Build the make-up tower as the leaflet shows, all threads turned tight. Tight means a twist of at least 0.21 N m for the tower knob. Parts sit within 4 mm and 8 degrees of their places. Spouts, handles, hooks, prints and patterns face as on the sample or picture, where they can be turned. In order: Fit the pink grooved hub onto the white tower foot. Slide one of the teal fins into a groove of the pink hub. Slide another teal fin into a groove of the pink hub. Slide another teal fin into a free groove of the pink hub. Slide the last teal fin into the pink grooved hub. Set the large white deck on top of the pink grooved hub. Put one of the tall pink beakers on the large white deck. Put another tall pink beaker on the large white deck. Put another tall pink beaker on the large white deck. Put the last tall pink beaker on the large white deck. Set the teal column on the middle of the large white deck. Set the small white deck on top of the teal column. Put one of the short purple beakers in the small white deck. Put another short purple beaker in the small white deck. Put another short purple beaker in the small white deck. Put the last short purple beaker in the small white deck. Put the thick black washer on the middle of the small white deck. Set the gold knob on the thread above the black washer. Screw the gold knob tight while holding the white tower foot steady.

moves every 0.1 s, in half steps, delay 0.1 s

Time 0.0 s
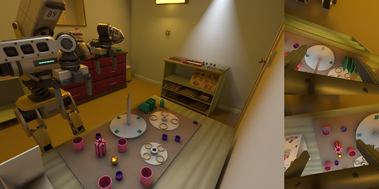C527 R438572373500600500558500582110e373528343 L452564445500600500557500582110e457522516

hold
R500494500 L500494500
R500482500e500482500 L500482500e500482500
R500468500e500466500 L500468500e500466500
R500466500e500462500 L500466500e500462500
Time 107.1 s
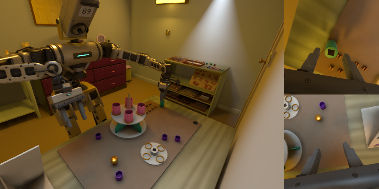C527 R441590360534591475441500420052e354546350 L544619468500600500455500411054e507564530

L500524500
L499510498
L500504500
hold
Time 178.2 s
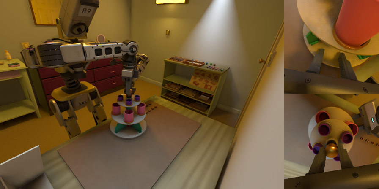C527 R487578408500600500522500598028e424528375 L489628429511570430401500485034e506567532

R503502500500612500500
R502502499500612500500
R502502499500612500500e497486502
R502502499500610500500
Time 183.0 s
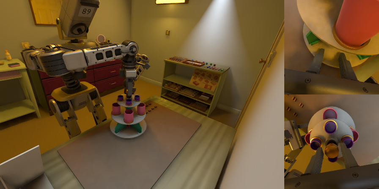C527 R488579408500600500525500403040e425535375 L489628429511570430401500485034e506567532

R500500500500502500481
hold
hold
hold
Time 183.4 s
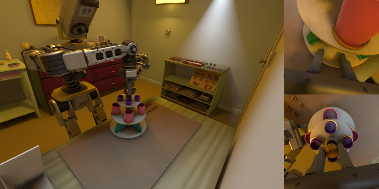C527 R488579408500600500525500403029e425535375 L489628429511570430401500485034e506567532

hold
R500500500500500500492
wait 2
R500500500500540500500
R500500500500580500500
R500500500500600500500e501492502
R500500500500608500500
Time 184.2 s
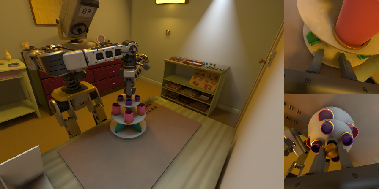C527 R488579408500600500496500400028e425535375 L489628429511570430401500485035e506567532

R500500500500612500500
R500500500500612500500e497492500
R500500500500612500500
R500500500500612500500
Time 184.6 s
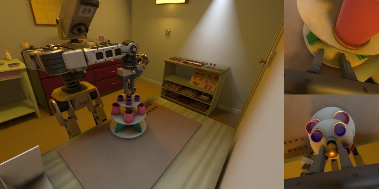C527 R488579408500600500424500435028e425534375 L489628429511570430401500485034e505567532

R500500500500612500500e497492500
R501500502500610500500
R501500502500610500500
R501500502500612500500e498490501
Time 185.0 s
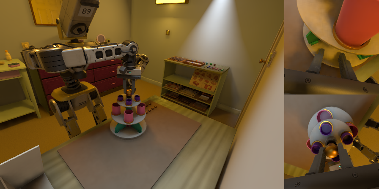C527 R488579408500600500401500512028e425532375 L489628429511570430401500485034e506567532

R500500500500612500500
R500500500500612500500
R500500500500612500500e497492500
R501500502500612500500
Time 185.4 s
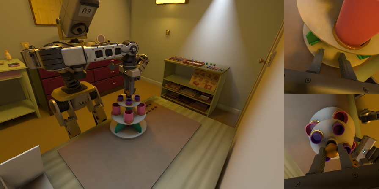C527 R488579408499600500442500582028e424531375 L489628429511570430401500485034e506567532

R501500502500612500500
R501500502500612500500e497486502
R500500500500610500500
R500500500500610500500
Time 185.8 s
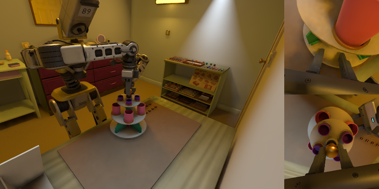C527 R488579408500600500522500598028e424529375 L489628429511570430401500485034e506567532

R500500500500612500500
R500500500500612500500e501484504
R500500500500612500500
R500500500500612500500
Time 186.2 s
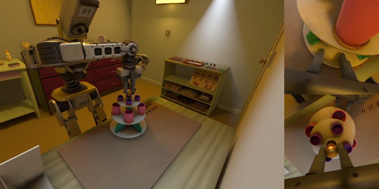C527 R488579408500600500587500550028e423526375 L489628429511570430401500485035e506567532

R500500500500612500500e502486506
R500500500500610500500
R500500500500604500500
R500500500500594500500e499486506
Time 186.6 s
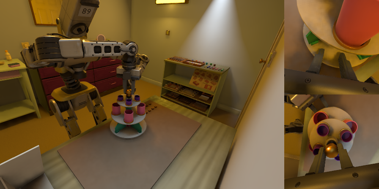C527 R488579408500600500595500469028e423524376 L489628429511570430401500485035e506567532

R500500500500558500500
hold
hold
hold
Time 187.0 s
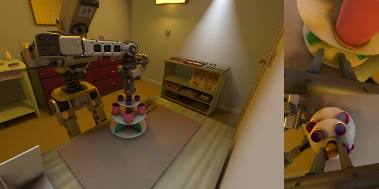C527 R488579408500600500573500431028e423522377 L489628429511570430401500485035e506567532

R500500500500500500512
hold
hold
hold
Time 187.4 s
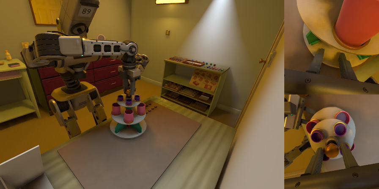C527 R487579409500600500573500431040e423522377 L489628429511570430401500485034e506567532

R502502499500478500500
R502502499500440500500
R500500500500410500500
R500500500498396501500e500510497
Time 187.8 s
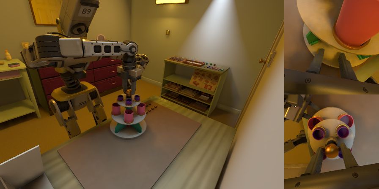C527 R488579408501600500589500455040e423523376 L489628429511570430401500485034e506567532

R500500500500390500500
R502502499500388500500
R502502499500388500500e500510497
R502500499500388500500
